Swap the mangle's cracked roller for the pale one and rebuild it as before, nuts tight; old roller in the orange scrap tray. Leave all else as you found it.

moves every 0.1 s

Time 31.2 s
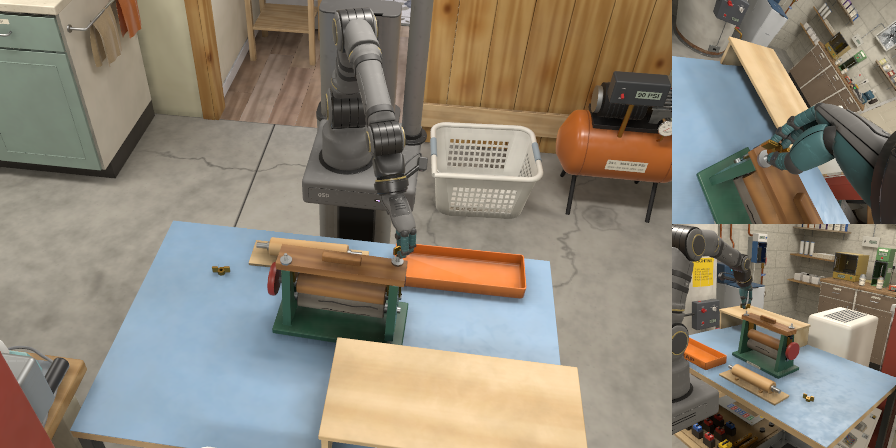C543 R530733485500600500523500403010t512526605i521548605m505550605e507669586

R546524504
R553542505500499500500
R554552505500499500500e526511482
R551559506500498500500e531515480
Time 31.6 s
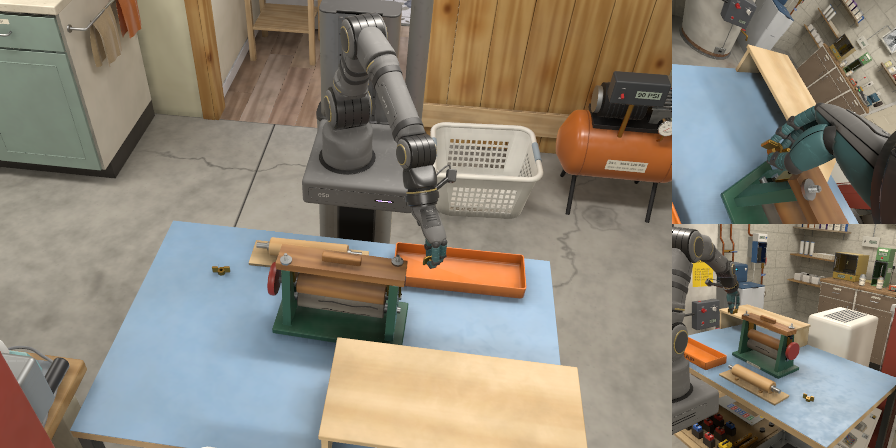C543 R547744487500600500524500403010t512526605i521548605m505550605e512671581

R548563506t502510497i498494498
R542567505t502511497i498493498m500496499
R537569504
R526568503
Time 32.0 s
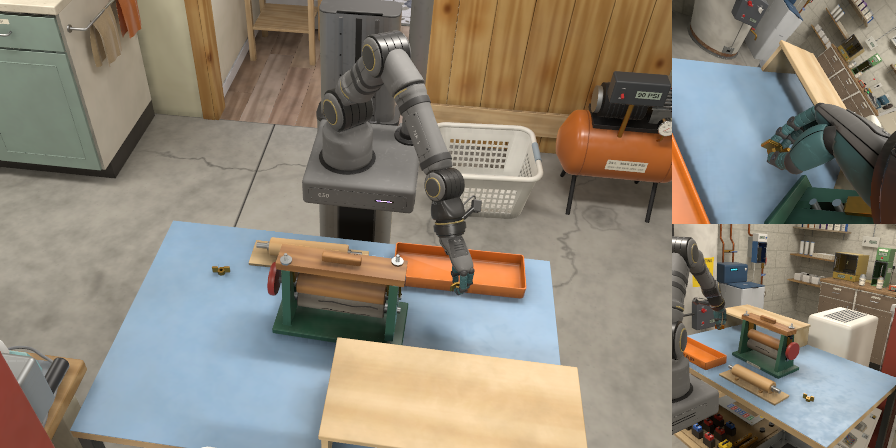C543 R561763489499600500526500403010t512527604i521548606m505550605e525678574

R515564502m500495498
R506551501
R501536500
R499519500
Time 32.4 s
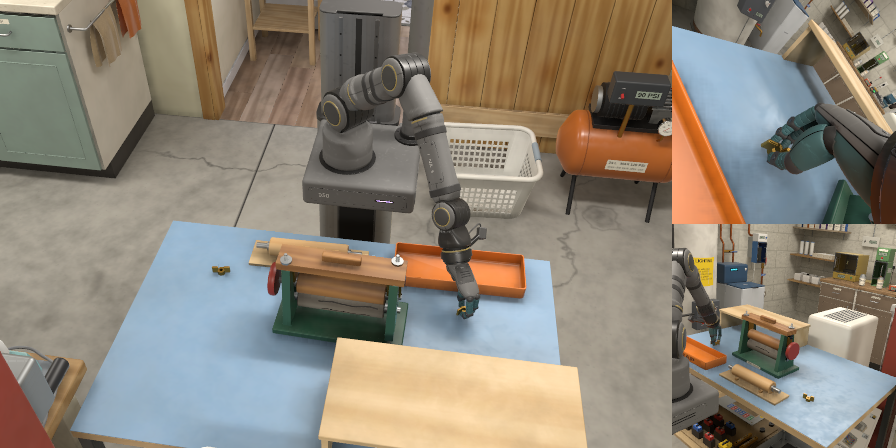C543 R567784489499600500526500403010t512527604i521548606m506550605e534687569

Rt502508498i498494498m500497499
hold
hold
Rt502506499i499496499m500498499
